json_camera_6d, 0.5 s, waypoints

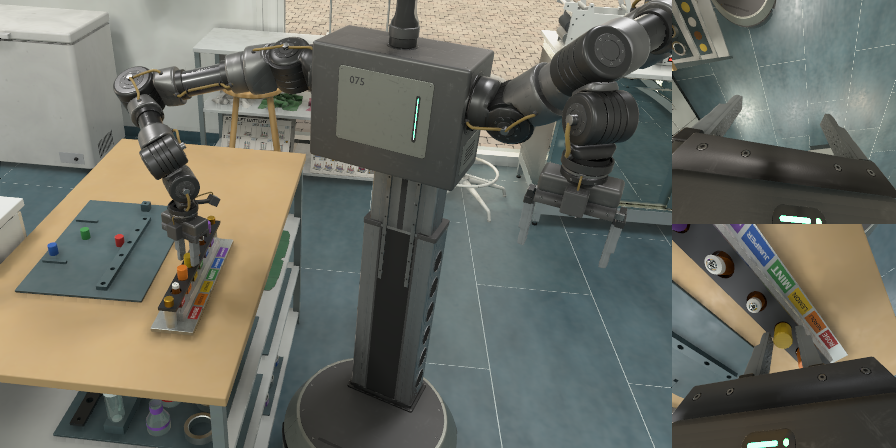R -363 83 1534, -4 85 53, 84 31 -44, 33. L 345 34 949, -5 85 52, 89 28 -37, 110. Base. Camera 990, 4 -85 -52
{"right": {"position": [-0.363, 0.083, 1.534], "rotation": [0.537, -0.424, 0.730, 0.843, 0.314, -0.437], "gripper": 0.033}, "left": {"position": [0.345, 0.034, 0.949], "rotation": [0.461, -0.448, 0.766, 0.886, 0.276, -0.372], "gripper": 0.110}, "base": [0.000, 0.000, 0.000]}

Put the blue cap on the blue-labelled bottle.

{"right": {"position": [-0.407, 0.050, 1.533], "rotation": [0.373, -0.493, 0.786, 0.927, 0.237, -0.292], "gripper": 0.037}, "left": {"position": [0.345, 0.034, 0.949], "rotation": [0.461, -0.448, 0.766, 0.886, 0.277, -0.372], "gripper": 0.110}, "base": [0.000, 0.000, 0.000]}
